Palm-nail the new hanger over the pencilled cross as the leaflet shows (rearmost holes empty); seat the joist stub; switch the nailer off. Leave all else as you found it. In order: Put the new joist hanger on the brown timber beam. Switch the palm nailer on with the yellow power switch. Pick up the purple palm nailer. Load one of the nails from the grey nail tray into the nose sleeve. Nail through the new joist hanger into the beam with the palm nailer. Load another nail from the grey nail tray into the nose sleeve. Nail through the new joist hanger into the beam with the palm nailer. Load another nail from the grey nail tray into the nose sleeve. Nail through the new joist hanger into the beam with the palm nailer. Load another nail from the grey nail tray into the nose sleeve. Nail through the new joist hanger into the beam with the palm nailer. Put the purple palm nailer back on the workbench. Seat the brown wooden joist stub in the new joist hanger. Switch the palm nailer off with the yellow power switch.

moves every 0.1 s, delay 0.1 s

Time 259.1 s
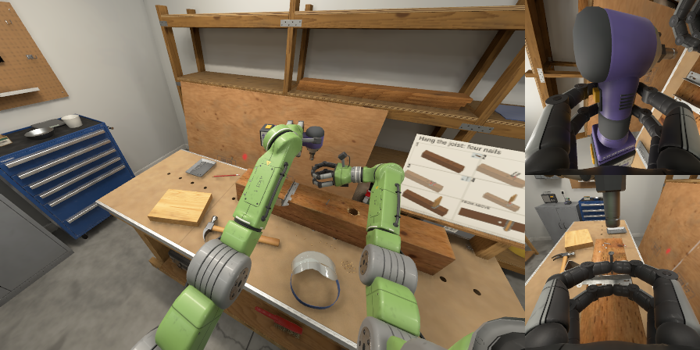C539 R552612393417534544547499588000t518493631i518507631m482506630r482494631e580608292 L533575402531536588498593463044t519538646i518478645m482476645r482532646e487590285

B473447471
B473447471
B474450472
B476455474
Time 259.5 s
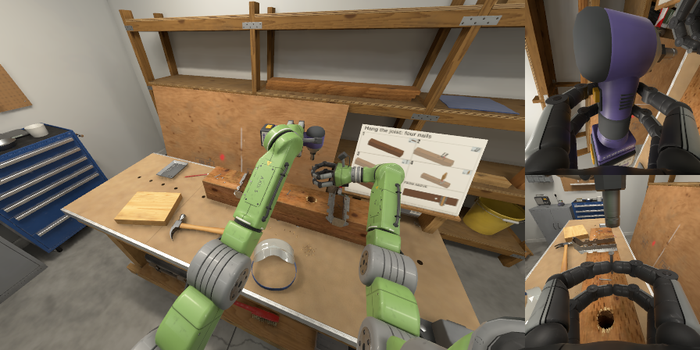C538 R550612394416532544547500589000t518493631i518507631m482506630r482494631e571608297 L532574402530536588497593463044t519538646i518478645m482476645r482532646e478590288

B479461478
B484468482
B489478488
B495489494
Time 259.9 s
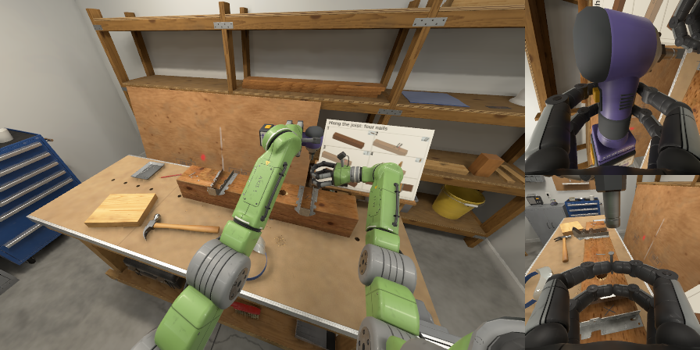C538 R550612394416532544546499589000t518493631i518507631m482506630r482494631e571608297 L531574403530536588497593463044t519538646i518478645m482476645r482532646e478590288

hold
hold
hold
hold
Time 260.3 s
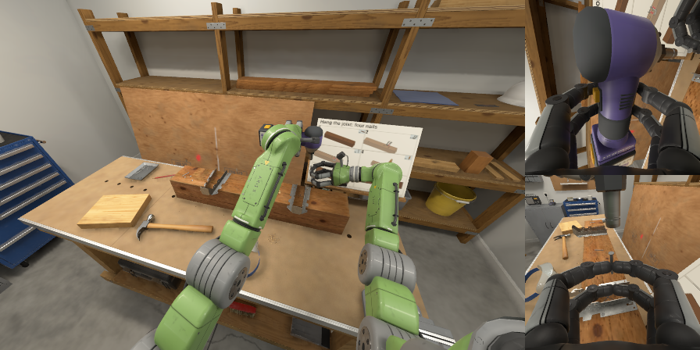C538 R550612395416533544546499589000t518493631i518507631m482506630r482494631e572608297 L531575403530536588498593463044t519538646i518478645m482476645r482532646e478590288

hold
hold
hold
hold
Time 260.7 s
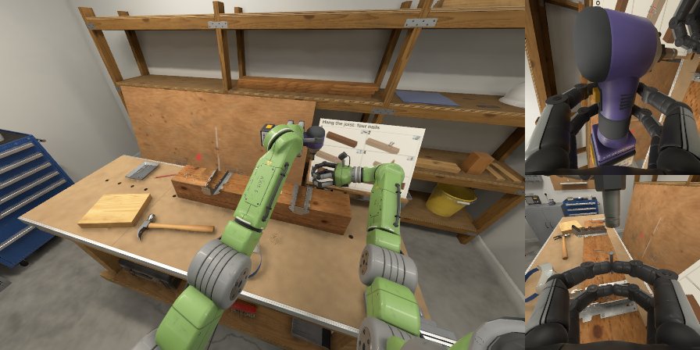C538 R551612394416533544547499588000t518493631i518507631m482506630r482494631e573608296 L532574402531536588497593463044t519538646i518478645m482476645r482532646e480590287

hold
hold
R497497499t500502499e500492503
R497496500r500503498e500491504
